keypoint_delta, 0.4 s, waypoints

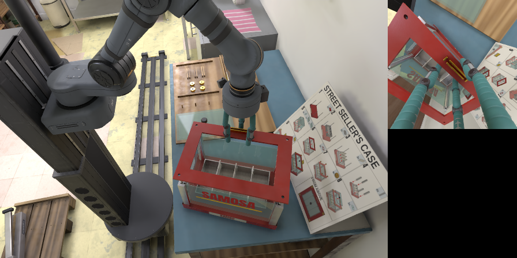R 78 641 481, 0 100 0, 28 0 96, 57. Base. Camera 875, -8 77 63, 99 10 0

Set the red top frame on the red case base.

R500518504500499505495502488
